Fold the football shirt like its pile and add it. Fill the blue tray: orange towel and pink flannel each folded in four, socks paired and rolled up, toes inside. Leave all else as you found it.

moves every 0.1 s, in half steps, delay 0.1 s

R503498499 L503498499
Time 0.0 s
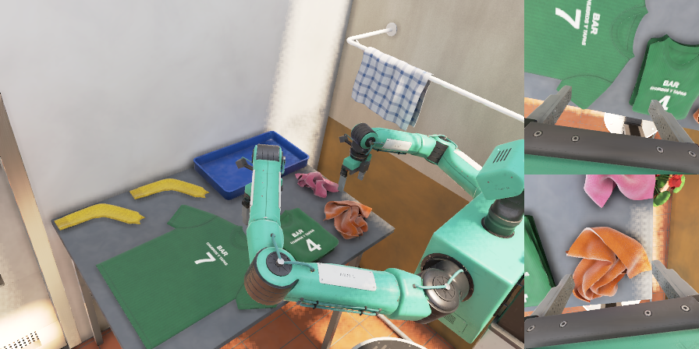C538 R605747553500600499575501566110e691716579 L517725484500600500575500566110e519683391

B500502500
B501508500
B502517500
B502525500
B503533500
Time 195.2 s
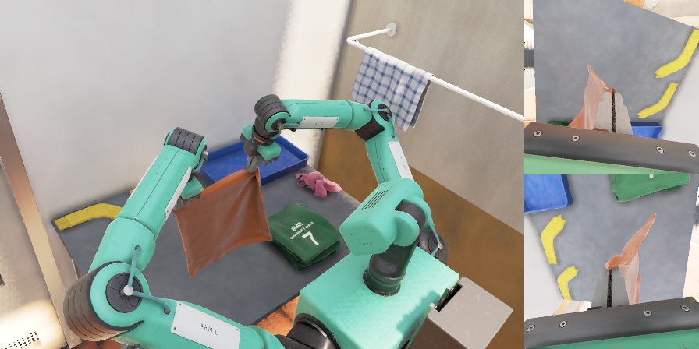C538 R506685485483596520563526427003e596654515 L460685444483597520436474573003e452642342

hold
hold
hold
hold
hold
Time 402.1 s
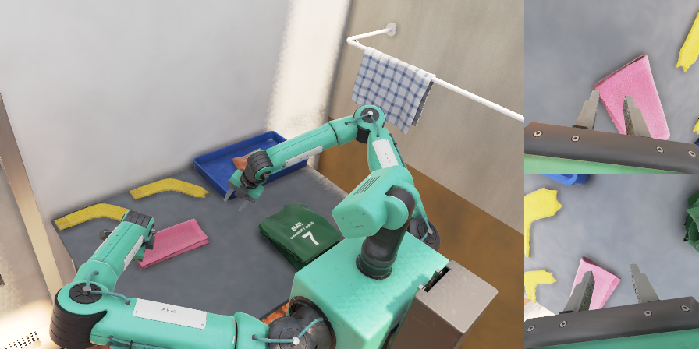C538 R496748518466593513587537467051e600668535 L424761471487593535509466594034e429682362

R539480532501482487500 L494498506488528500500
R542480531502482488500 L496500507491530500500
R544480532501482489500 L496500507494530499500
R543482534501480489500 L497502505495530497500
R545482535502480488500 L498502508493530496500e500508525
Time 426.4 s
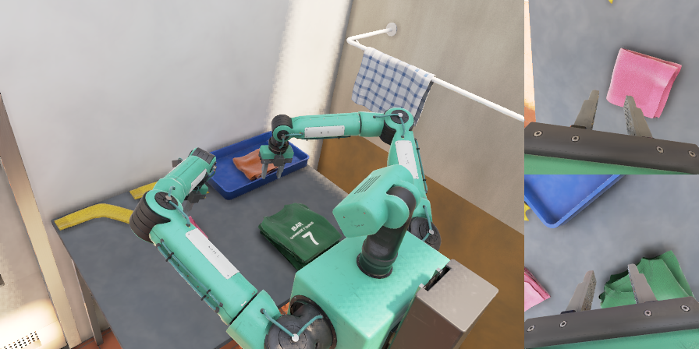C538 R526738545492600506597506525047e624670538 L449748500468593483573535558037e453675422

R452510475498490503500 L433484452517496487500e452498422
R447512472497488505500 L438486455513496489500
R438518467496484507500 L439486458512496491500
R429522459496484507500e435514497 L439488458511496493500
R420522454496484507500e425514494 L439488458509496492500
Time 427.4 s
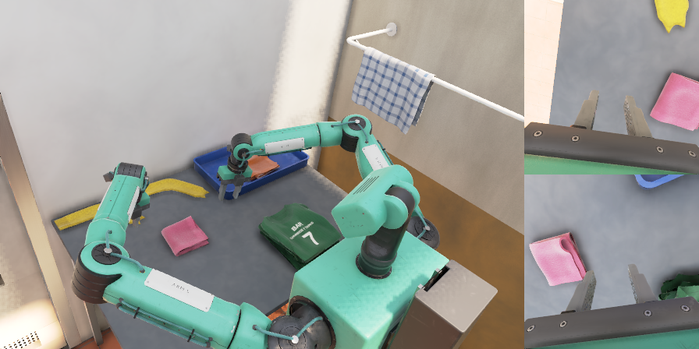C538 R486752524481598493585519549047e588680535 L413742477487599506573505568037e432678381

R431534459495490504500 L455498470510496499500
R436538459495492504500e431534477 L459498472509498500500e494506471
R443538463495494504500 L464498475508498502500
R452534471496494502500 L471496479508498502500
R465528477496496502500 L480496486
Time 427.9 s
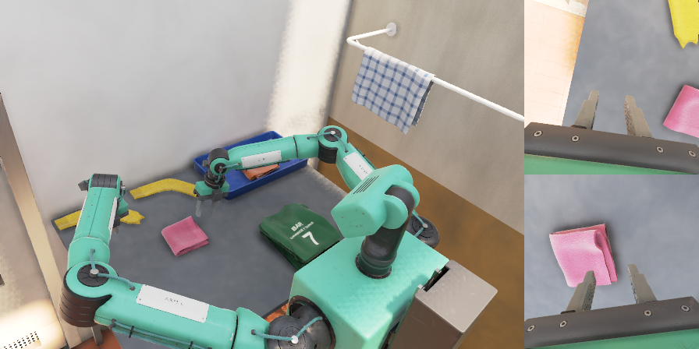C538 R470761514480597487581524554047e574687531 L402743470487598514571500570037e430680372

R476520482496496502500 L487498490503498502500
R489508491 L496498495
R499500497
hold
hold
hold
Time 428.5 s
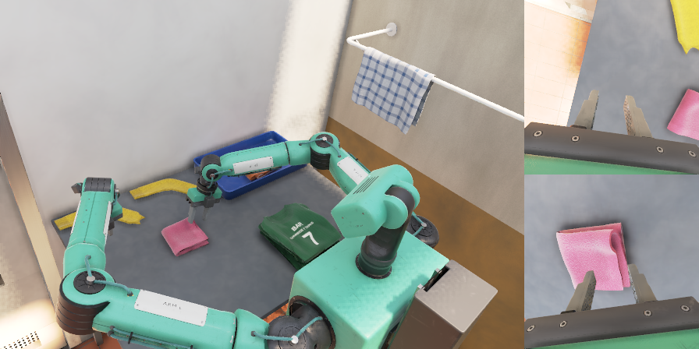C538 R465765511479597485579526556047e568692528 L399743469486598516571499571037e430681369

hold
hold
R504498500 L506496501
hold
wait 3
R503504499
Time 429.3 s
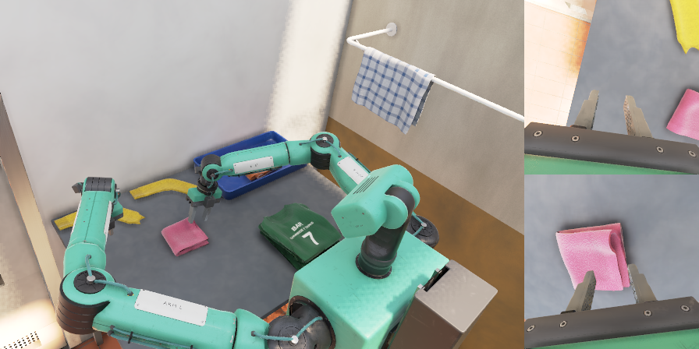C538 R465765511479597485579526556047e568692528 L400742469486598516571499571037e430681369

R504508498
R503510495
R503508495499498502500
R502508497
R504508498
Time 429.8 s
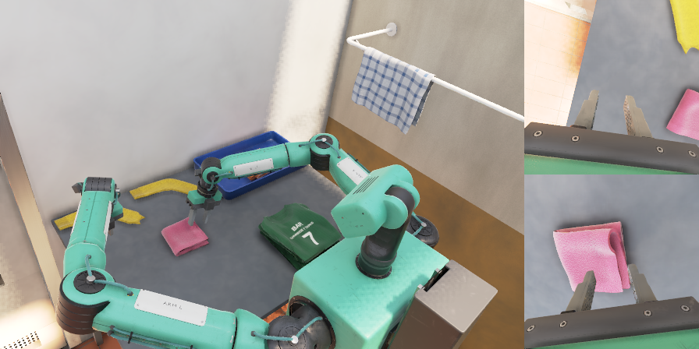C538 R465768510479596484578526556047e568693528 L400742469486598516571499571037e430681369

R502510497
R502510497502498501500
R504510498
R504508498499498502500
R503508499
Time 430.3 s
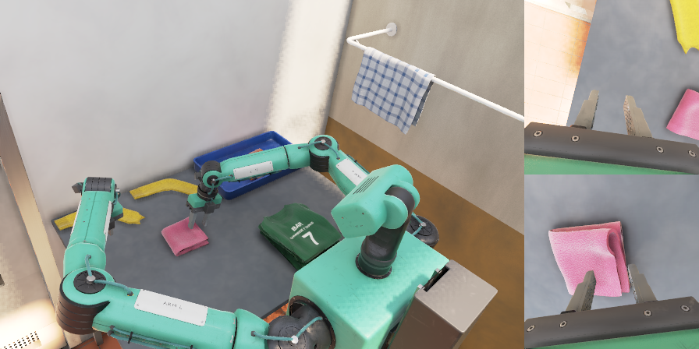C538 R465771510478596485578526557047e567695528 L400742469486598516571499571037e430681369

R503510499
R503510499
R503508499
R503508499500498500500
R503510499
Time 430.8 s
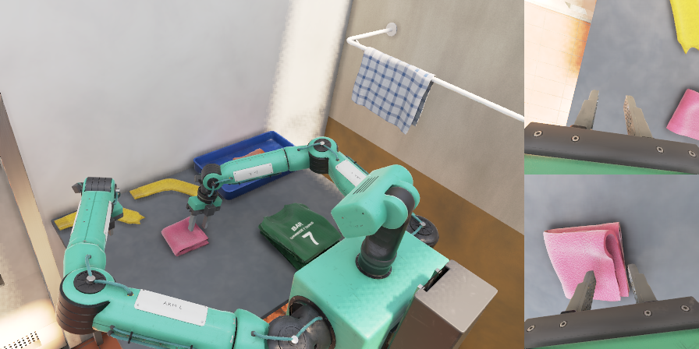C538 R465774509478596484577527557047e567697528 L400742469486598516571499571037e430681369

R503510499
R503510499
R503508499
R502508501
R502510501
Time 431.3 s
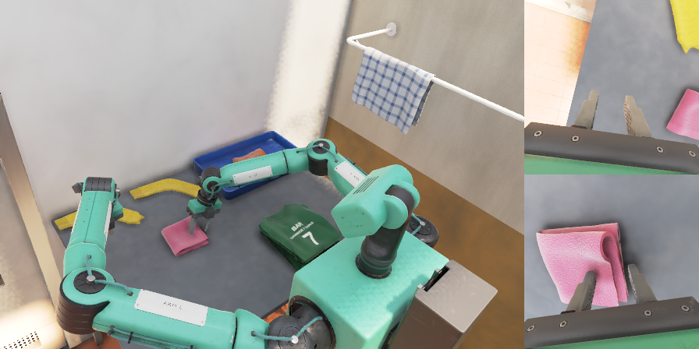C538 R465777509478596484577527558047e567699528 L400742469486598516571499571037e430681369

R503510499
R503510499
R503510499
R503498499
hold
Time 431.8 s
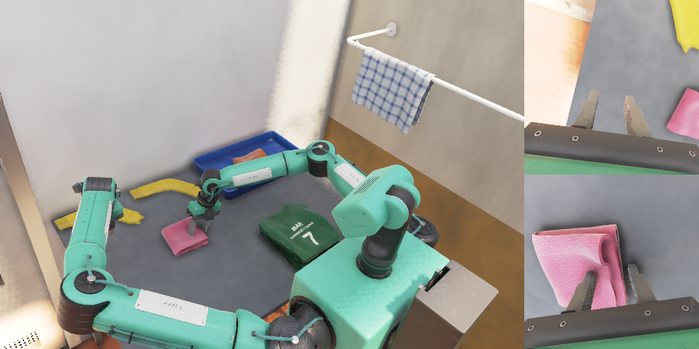C538 R465779509478596484577527558047e567700528 L400742469486598516571499571037e430681369

hold
hold
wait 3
R503500499
R503502499
hold
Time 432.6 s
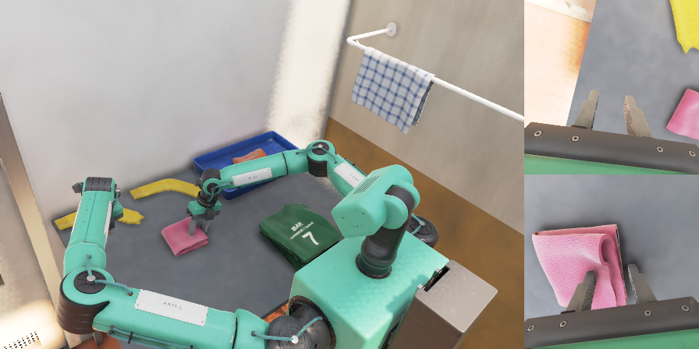C538 R465779509478596484577527558046e567700528 L400742469486598516571499571037e430681369

hold
hold
R503502499500500500482
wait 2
R503502499500500500497
hold
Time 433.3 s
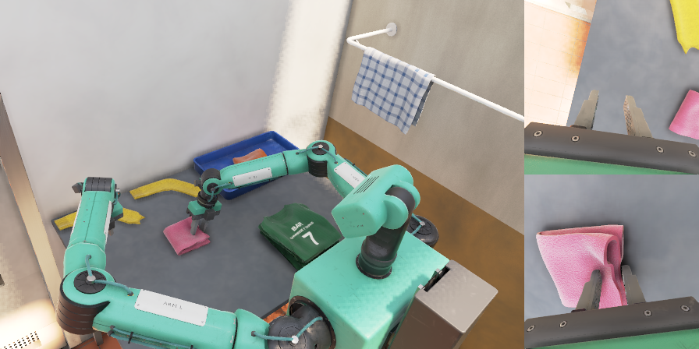C538 R465779509478596484577527558029e567700528 L400742469486598516571499571037e430681369

hold
R503498499
hold
hold
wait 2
R503500499500500500473
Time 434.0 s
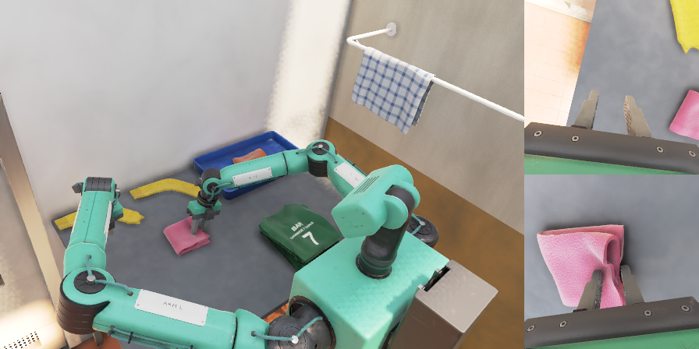C538 R465778509478596484577527558027e567700528 L400742469486598516571499571037e430681369

R503502499
hold
hold
R503506502
hold
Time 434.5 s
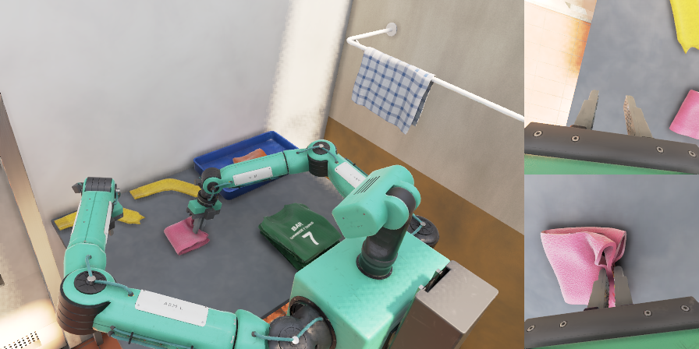C538 R465778509478596484577528558008e567700528 L400742469486598516571499571037e430681369

hold
R503504502
hold
R503504502
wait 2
R503482499499502502500
R503462499
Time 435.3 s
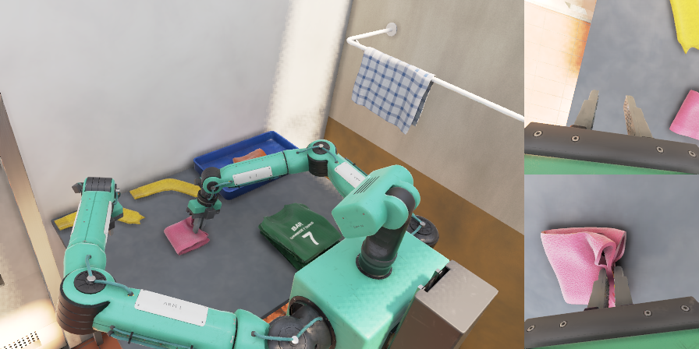C538 R465776509478596483577528557008e567699528 L400742469486598516571499571037e430681369

R501442498498504503500
R501426498497506505500
R507424504497514505500
R512426511497522505500
R522430526499526506500
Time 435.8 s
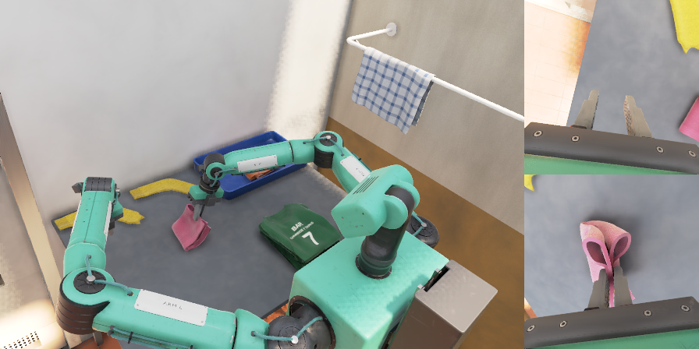C538 R465758510473595484582531549008e572690530 L400742469486598516571499571037e430681369

R533432539499528506500e547456515
R542438547497530505500
R546444552497530505500
R545454554499530506500
R543462554499530506500
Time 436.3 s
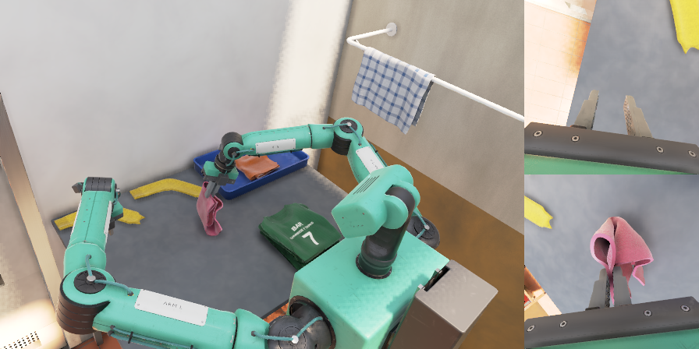C538 R475744522466593491589536527007e585681534 L400742469486598516571499571037e430681369

R540472551500532504500
R539478550500534504500
R537484549501534503500
R536484550501534503500e531482502
R537486549501534503500e532480500
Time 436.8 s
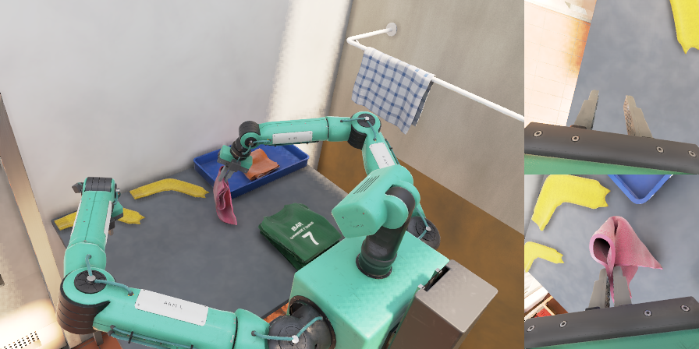C538 R485738536461592503592539500007e598676537 L400742469486598516571499571037e430681369

R538484551502534504500
R537488553502534504500
R537490553502534504500
R537492556501534503500
R536492558500534504500
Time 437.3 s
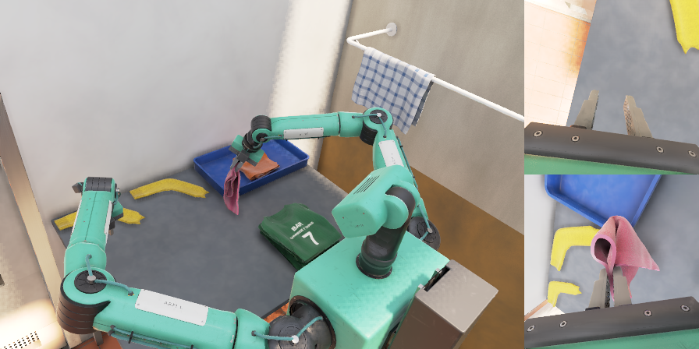C538 R494735551461591517586542472007e607671537 L400742469486598516571499571037e430681369

R537494560502532504500
R536496562502532504500e516496500
R536498566502532504500e510496499
R535498568503530502500
R532496564503528502500
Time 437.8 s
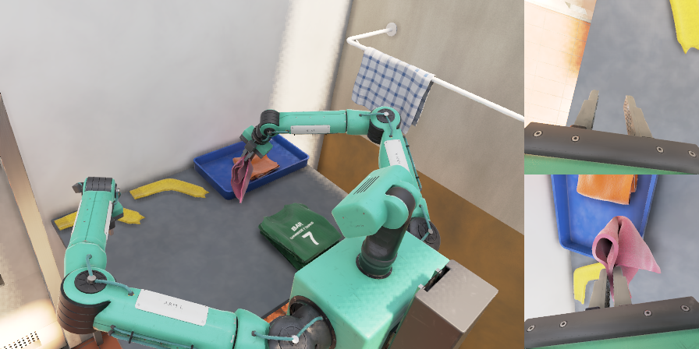C538 R504734571467589530572545447007e614670537 L400742469486598516571499571037e430681369

R527496557503524502500
R522498547502518501500
R515498534501514503500
R509498517
R505498503502504501500
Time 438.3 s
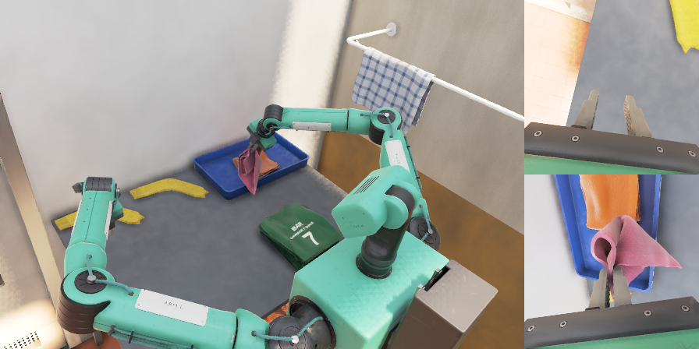C538 R509734582470588536562547437007e615671538 L400742469486598516571499571037e430681369

hold
hold
hold
hold
R501498498
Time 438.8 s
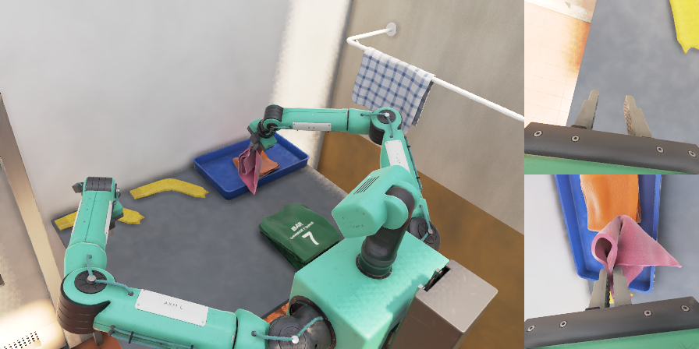C538 R509734582471588537562547437007e615671538 L400742469486598516571499571037e430681369

R499498497
hold
hold
hold
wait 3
B501500500
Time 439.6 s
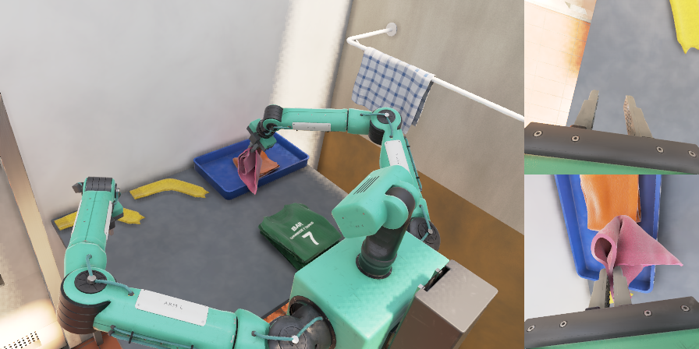C538 R509734582471588537562547437007e615671538 L400742469486598516571499571037e430681369

B507503500
B519509500
B531514500
B539518500
B542519501
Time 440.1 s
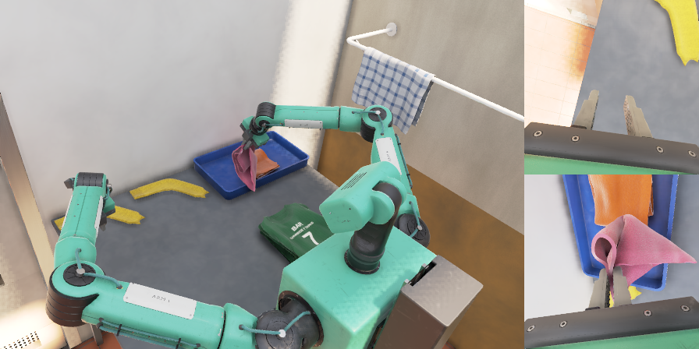C538 R497735588471588537562547437007e602671543 L388743475486598516571499571037e418681375

B540518501
B532514500
B520509500
B507504500
hold
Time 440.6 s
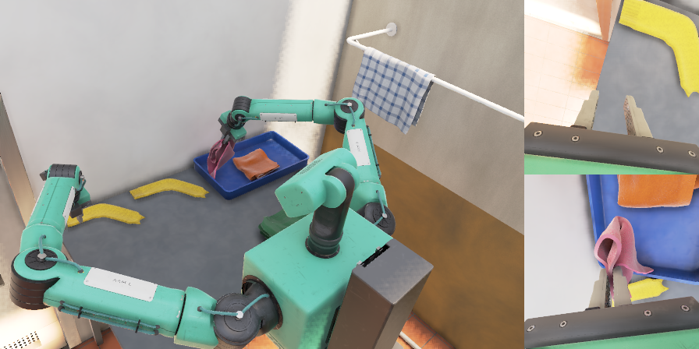C538 R481735594471588537562547437007e589671550 L373743481486598516571499571037e403681381

hold
hold
hold
hold
hold
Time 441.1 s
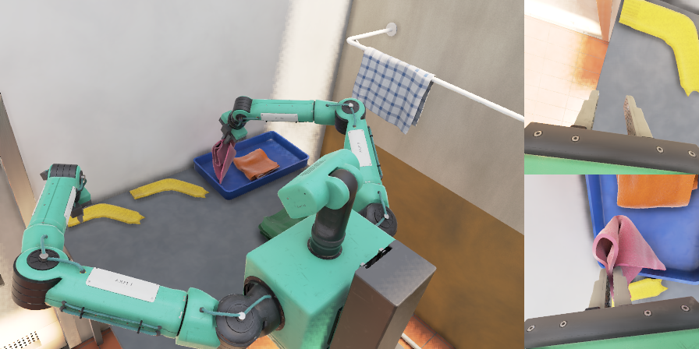C538 R482735594471588537562547437007e588671550 L373743481486598516571499571037e403681381

hold
hold
hold
hold
hold
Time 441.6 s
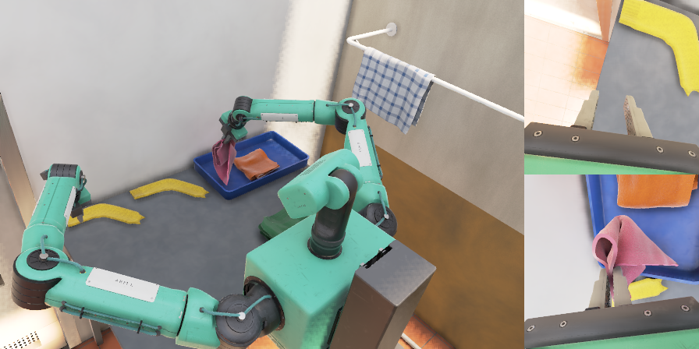C538 R482734594471588537562547437007e589671550 L373742481486598516571499571037e403681381

hold
hold
hold
hold
hold
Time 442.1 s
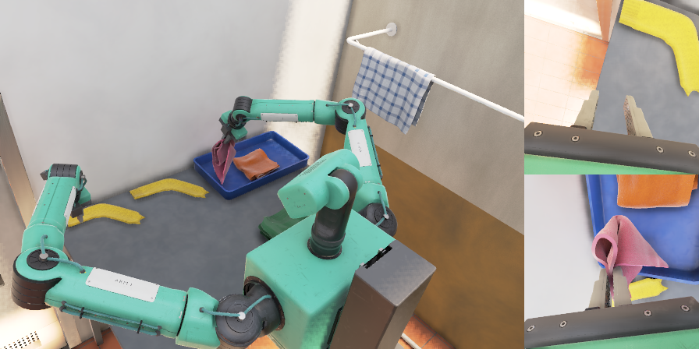C538 R482734594471588537562547437007e589671550 L373742481486598516571499571037e403681381

hold
hold
hold
hold
hold
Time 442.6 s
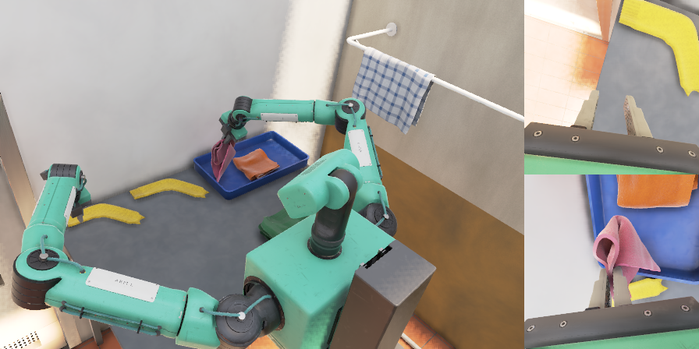C538 R482734594471588537562547437007e589671550 L373742481486598516571499571037e403681381

hold
hold
hold
hold
hold
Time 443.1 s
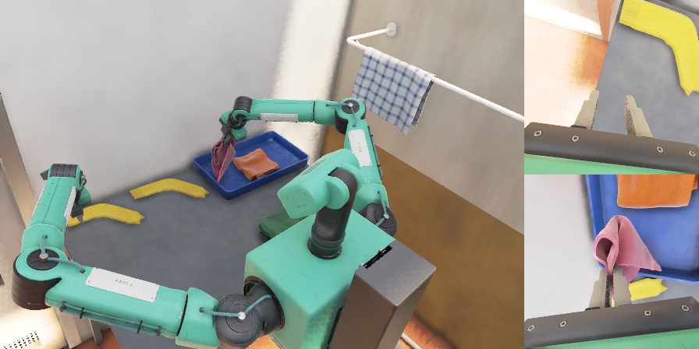C538 R482734594471588537562547437007e589671550 L373742481486598516571499571037e403681381

hold
hold
hold
hold
R498504503
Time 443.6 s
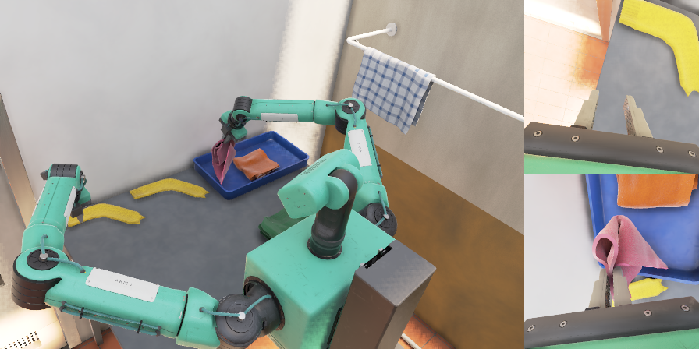C538 R482734594471588537562547437007e589671550 L373742481486598516571499571037e403681381

R493512512
R487520518
R486526520
R486530520
R487530518
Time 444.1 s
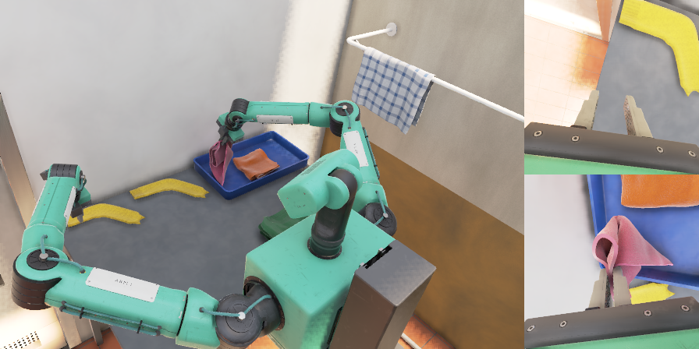C538 R479740598471588537562547437007e585674551 L373742481486598516571499571037e403681381

R487532518
R489534515
R494536510
R498534503
R505530496
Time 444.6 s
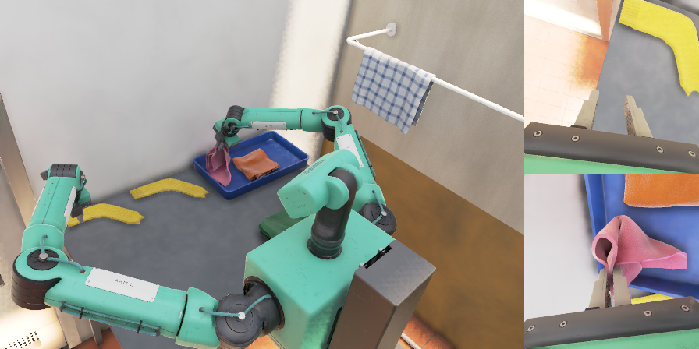C538 R476750602471588537562547437007e579680552 L373742481486598516571499571037e403681381

R510528490
R510522490
R510514490
hold
hold
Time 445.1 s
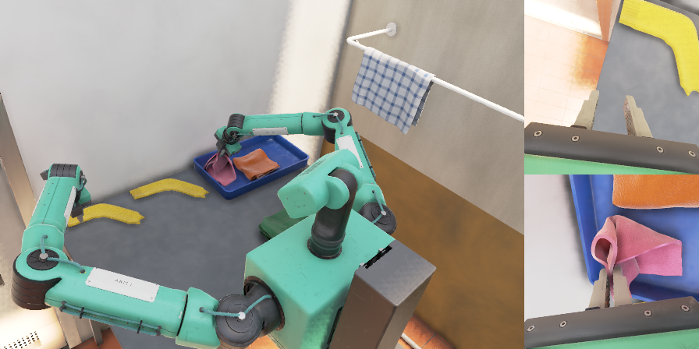C538 R478756600471588537562547437007e581682552 L373742481486598516571499571037e403681381

R501498498
hold
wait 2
R506502494499500502500
R511506488
R519512483500498500500e511500501
